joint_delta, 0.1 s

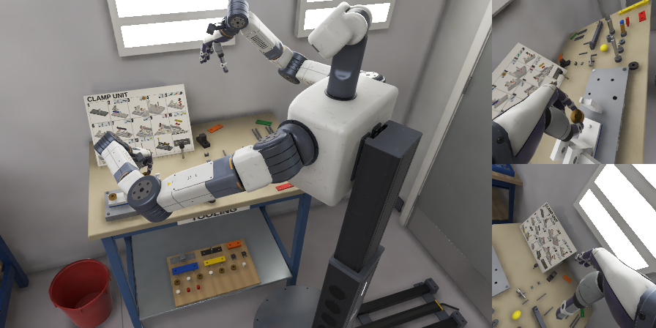R joints 79 15 -43 96 41 -115 49, 592 -73 461, 0 0 -100, 100 0 0, 96, tips 15 -12 123, 21 106 124, 4 106 125, -13 107 122, -28 104 102. L joints 57 41 -56 63 98 -71 -66, 624 264 134, -1 -1 -100, -27 96 -1, 13, tips 15 -27 124, 16 -64 126, 7 -45 63, -10 -43 56, -22 -42 51. Torso joints 836. Base. Camera -319 777 1015, 51 -58 -63, -74 -67 2

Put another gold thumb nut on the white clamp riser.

R500500501501500500500500 L487468503426495512441487t501489497i502512497m500500500r500500500l501501500 B500500500
